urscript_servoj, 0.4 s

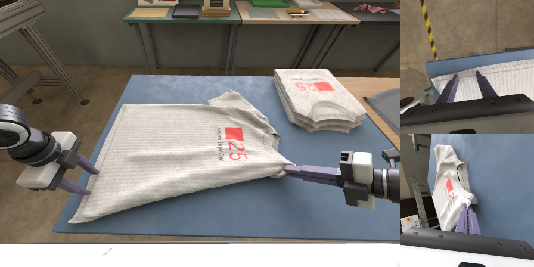R joints 83 107 -116 130 -57 28 -149, 335 -270 49, 43 65 -63, -49 -42 -77, 3. L joints 87 83 -102 131 80 -80 -41, 312 337 24, 0 0 -100, 100 0 0, 53. Torso joints 323. Base. Head 0 53. Camera 145 0 484, 61 0 -80, 0 -100 0
servoj([1.4569, 1.8660, -2.0244, 2.2692, -0.9892, 0.4838, -2.6092]) # right
rq_move(248) # right
servoj([1.5264, 1.4518, -1.7766, 2.2933, 1.4029, -1.3903, -0.7137]) # left
rq_move(149) # left
set_torso([0.323])
set_base([0.000, 0.000, 0.0000])
set_head([-0.0010, 0.9196])

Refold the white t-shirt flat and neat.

servoj([1.4567, 1.8661, -2.0238, 2.2692, -0.9897, 0.4841, -2.6082]) # right
rq_move(245) # right
servoj([1.5161, 1.4469, -1.7821, 2.2916, 1.3899, -1.3776, -0.7088]) # left
set_base([0.000, 0.000, -0.0003])
